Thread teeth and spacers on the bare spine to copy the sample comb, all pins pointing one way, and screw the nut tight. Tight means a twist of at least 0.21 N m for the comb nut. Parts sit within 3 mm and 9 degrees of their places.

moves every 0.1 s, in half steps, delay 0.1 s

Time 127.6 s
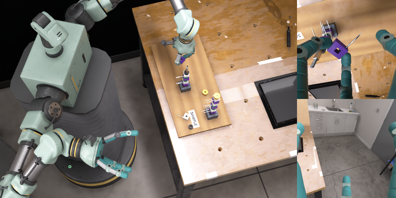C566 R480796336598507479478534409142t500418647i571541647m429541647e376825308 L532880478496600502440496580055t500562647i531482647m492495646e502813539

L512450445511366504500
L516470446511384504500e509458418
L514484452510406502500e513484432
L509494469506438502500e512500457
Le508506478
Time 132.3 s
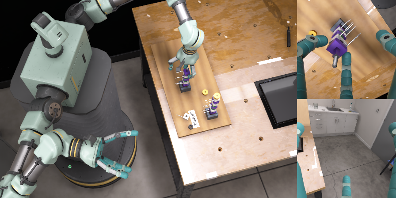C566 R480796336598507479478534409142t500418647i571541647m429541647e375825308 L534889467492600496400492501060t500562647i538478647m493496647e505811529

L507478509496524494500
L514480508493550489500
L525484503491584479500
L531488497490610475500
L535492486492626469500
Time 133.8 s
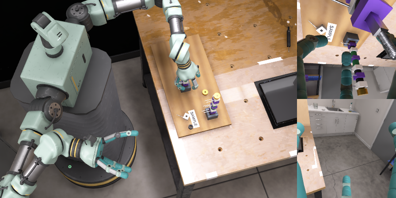C566 R480796336598507479478534409142t500418647i571541647m429541647e375825308 L542893444531593479553502585060t500562647i538478647m493496647e510833527

L457558405535620436500
L464562408538618433500e510558433
L472566410542616433500e507558430
L485570415546614430500e503558430
L494574421548610428500e499558434
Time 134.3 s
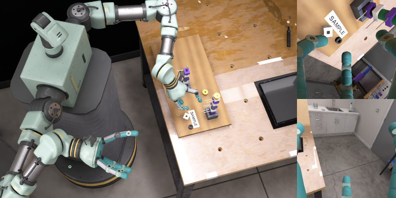C566 R480796336598507479478535409142t500418647i571541647m429541647e375825308 L536905425548582469588455517060t500562647i538478647m493496647e513845515

L507576426551604427500e498548437
L515574433551596427500e496540437
L519566445546580434500
L518552458537562446500
L514534475524540464500
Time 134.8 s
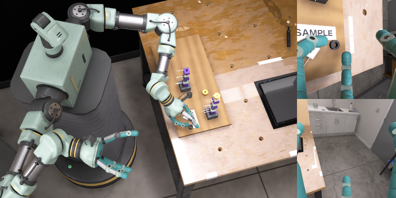C566 R480796336598507479478534409142t500418647i571541647m429541647e375824308 L538919411560569459547428448060t500562647i538478647m493496647e512854502

hold
hold
hold
hold
L499496502500500500500
L499498502
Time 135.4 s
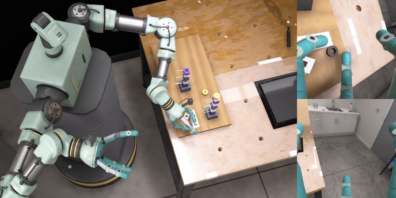C566 R480796336598507479478534409142t500418647i571541647m429541647e375824308 L540923408562565456531428437060t500562647i538478647m493496647e512855498

L499506504
L498516506
L498524506
L499524504
L497520503
L497512501
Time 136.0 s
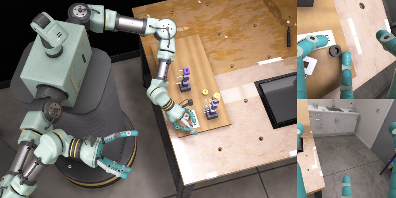C566 R480796336598507479478535409142t500418647i571541647m429541647e375824308 L540926409562565456531429437060t500562647i538478647m493496647e512858498

L497506501
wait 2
Li499500500
hold
Li498499500
Li490503500
Li487505500
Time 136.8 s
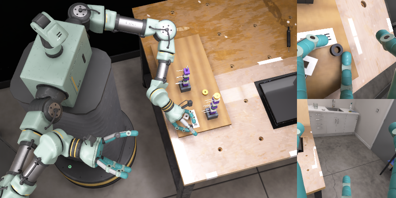C566 R480796336598507479478534409142t500418647i571541647m429541647e375824308 L540928409562565456531429437059t500562647i538479647m493496647e511859498

hold
Li491503500
Li493502500
Li493503499
L499498504i492503499
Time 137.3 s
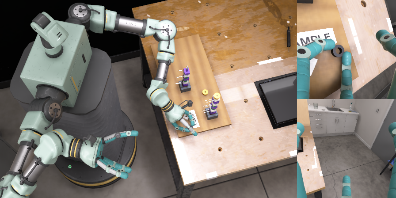C566 R480796336598507479478535409142t500418647i571541647m429541647e375824308 L540928409562565456531429437051t500562647i526485647m493496647e511859498

Li492503498m501500499
Lm503499499
Lm505498498
Li494502499m508497497
Lm509496497
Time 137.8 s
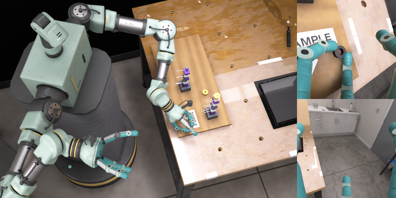C566 R480796336598507479478535409142t500418647i571541647m429541647e375824308 L540928409562565456531428437049t500562647i522486647m491497647e511859498

Lm511496496
hold
hold
L499490502
L499482504500498500500
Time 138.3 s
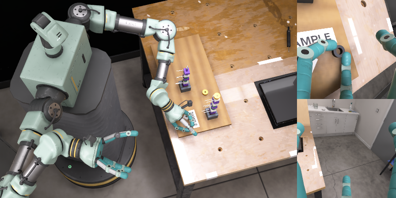C566 R479796336598507479478535409142t500418647i571541647m429541647e375824308 L540928409562565456531428437049t500562647i523486648m493495646e511859498

L496466516502494501500
L494448528503486503500
L489426547504476508500
L486408561503468510500
L481392572505462508500
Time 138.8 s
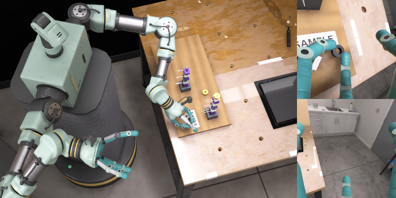C566 R480796336598507479478534409142t500418647i571541647m429541647e375824308 L539921412563567461536430439050t500562647i524485648m494494646e512855499

L481384580505458508500
L482380583506454507500
L482378587507452505500
L485378591506452502500e494376504
L484380592506452500500
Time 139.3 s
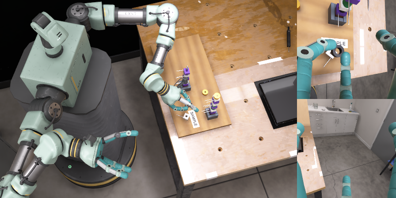C566 R480796336598507479478534409142t500418647i571541647m429541647e375825308 L536900427568571481555434450050t500562647i524485648m494494646e514838504

L489386596506450496500
L492392600505450493500
L501408605503450493500
L509428608502452490500
L516452600499458491500
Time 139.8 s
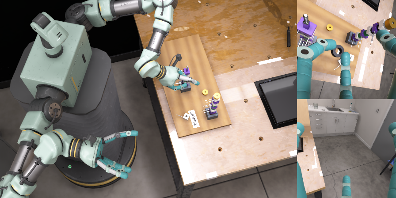C566 R480796336598507479478535409142t500418647i571541647m429541647e375824308 L535879446572570505567433468050t500562647i524485648m494494646e510813507

L518472584499466491500
L513486556498478493500
hold
L501496513
hold
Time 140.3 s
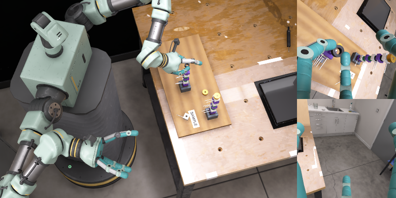C566 R480796336598507479478534409142t500418647i571541647m429541647e375824308 L537873461572566520569430483050t500562647i524485648m494494646e507805512

hold
hold
L499500502
L503502499501500498500
L501504498
L500506500
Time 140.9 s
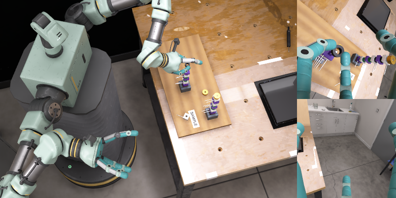C566 R480796336598507479478534409142t500418647i571541647m429541647e375825308 L538873461573566520569429483050t500562647i524485648m494494646e507805512

L499512502
L499518504
L497522503
L497526503
L497526501
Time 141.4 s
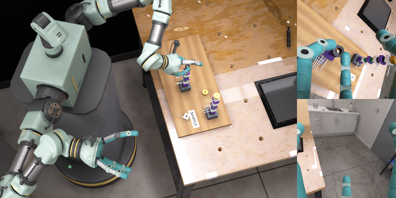C566 R480796336598507479478535409142t500418647i571541647m429541647e375825308 L538877461573565521568429483050t500562647i524485648m494494646e508807511

L499526502
L499528502
L499530504
L499528504e510532497
L497522503
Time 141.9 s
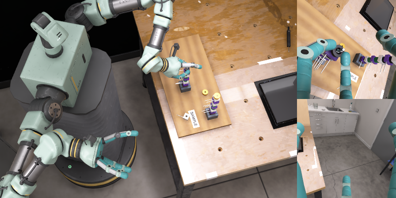C566 R480796336598507479478535409142t500418647i571541647m429541647e375825308 L538882461573565521568429483050t500562647i524485648m494494646e509811509

hold
hold
hold
hold
Li513493500m499504500
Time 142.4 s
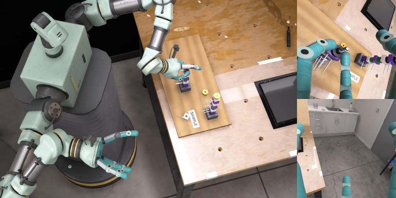C566 R480796336598507479478534409142t500418647i571541647m429541647e375825308 L538885461573565521568429483050t500562647i524485648m494494646e510813509

Lm498506500
Li512493500m497507501
Li512493499m499502501
Li505497499m501498500
Li502499499m502496500
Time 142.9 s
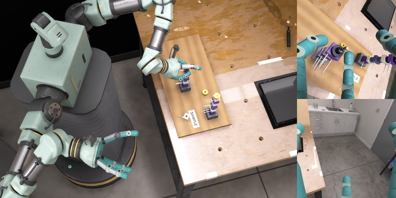C566 R480796336598507479478535409142t500418647i571541647m429541647e375825308 L538885461573565520568429483061t500562647i539477648m492500647e510813509

hold
Li499501499
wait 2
L498492499
L496484494500502500500
L486478482501508503500
L473476469505518504500
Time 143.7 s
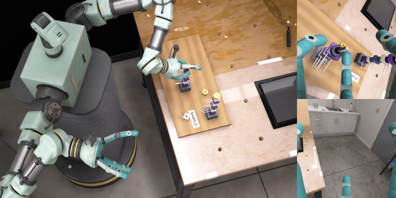C566 R480796336598507479478534409142t500418647i571541647m429541647e375825308 L538884461573565520568429482060t500562647i539477647m493496647e510813509

L463486445507530505500
L459502422507540505500
L467528406503546503500
L479554398499548502500
L494580404496546499500
